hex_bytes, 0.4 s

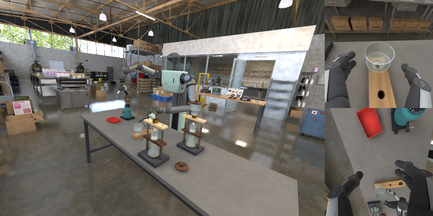R -425 308 1495, 1 100 1, 74 -1 67, 76, tips 0 -47 145, 23 46 146, 0 46 147, -23 101 131. L -158 504 1264, -70 49 -51, -59 -1 81, 109, tips 0 64 145, 23 -62 147, 0 -62 147, -23 -102 129. Base. Camera 640, 2 25 97, 100 -7 0

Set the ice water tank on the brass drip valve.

800800800800800800640800800800800800800800800800800800800801807A138008008003C98007C780380084780780083080780080E806800800800
